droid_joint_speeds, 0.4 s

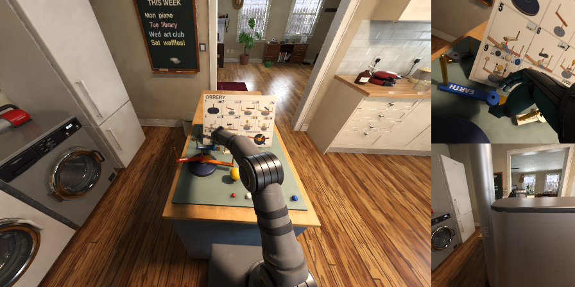R joints -18 42 2 74 -28 27 66, 647 199 910, 10 29 -95, 94 -33 0, 43, tips 13 12 104, 20 67 105, 5 67 105. Torso joints 495. Base. Head 3 41. Camera 24 163 1475, 75 4 -66, 5 -100 0

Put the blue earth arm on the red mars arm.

[-0.05, 0.11, -0.05, -0.04, -0.02, -0.05, 0.07, 0.47, 0.000, 0.000, 0.000, 0.000, 0.000, 0.000, 0.000, 0.000, 0.000, 0.000, 0.000, 0.000, 0.000, 0.00, 0.00]
